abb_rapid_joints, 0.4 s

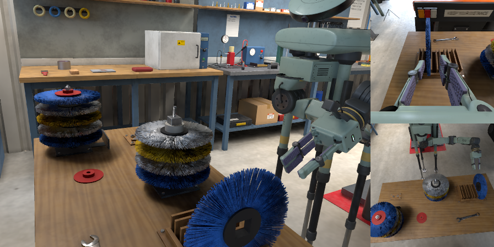R joints -107 83 61 85 82 63 19, 629 550 232, 83 10 -54, 12 -99 0, 34. Torso joints 572. Base. Camera 1053 1009 502, -32 -90 -31, -95 32 4
MoveAbsJ [-106.8,83.0,61.3,85.1,82.4,63.4,19.1], vmax, fine, tool0;
g_MoveTo 34.2;
Set_torso [572.2];
Set_base [0.0,0.0,0.0];

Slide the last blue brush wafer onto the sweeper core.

MoveAbsJ [-100.4,81.8,64.0,78.1,85.4,59.2,20.7], vmax, fine, tool0;
